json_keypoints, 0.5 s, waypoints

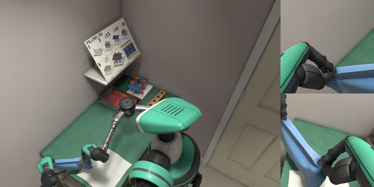R 462 148 162, 23 10 -97, 84 -53 15, 0, tips 14 44 121, 27 50 126, 6 60 122, -10 43 56, -22 42 51. L 622 250 161, 33 -33 -88, -74 49 -46, 0, tips 15 -42 123, 26 -48 125, 5 -55 122, -10 -43 56, -22 -42 51. Base. Camera -49 575 1273, 27 -66 -70, -92 -39 1
{"right": {"points": [433.8, 136.2, 278.5, 453.5, 153.7, 161.0, 470.2, 143.2, 163.9], "thumb": [14.0, 44.3, 121.1], "index": [26.8, 50.0, 125.7], "middle": [6.2, 59.7, 122.3], "ring": [-10.0, 43.1, 55.9], "little": [-21.7, 41.6, 51.0]}, "left": {"points": [581.9, 288.8, 267.3, 614.4, 254.5, 156.6, 629.2, 244.6, 165.8], "thumb": [14.8, -41.7, 123.4], "index": [25.8, -48.3, 125.1], "middle": [5.4, -54.8, 122.2], "ring": [-10.3, -43.2, 55.9], "little": [-21.9, -41.6, 50.8]}, "base": [0.0, 0.0, 0.000]}

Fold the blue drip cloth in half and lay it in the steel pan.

{"right": {"points": [427.7, 142.9, 276.9, 447.5, 160.3, 159.3, 464.2, 149.6, 162.3], "thumb": [18.4, 62.5, 111.7], "index": [18.2, 32.5, 117.4], "middle": [6.0, 55.6, 120.6], "ring": [-9.9, 42.8, 55.8], "little": [-21.4, 41.6, 51.0]}, "left": {"points": [582.0, 294.6, 266.8, 615.4, 259.4, 156.6, 630.0, 249.5, 166.0], "thumb": [18.3, -67.1, 111.0], "index": [18.4, -33.5, 117.8], "middle": [5.2, -48.6, 119.3], "ring": [-10.6, -42.8, 55.3], "little": [-21.3, -41.2, 51.2]}}
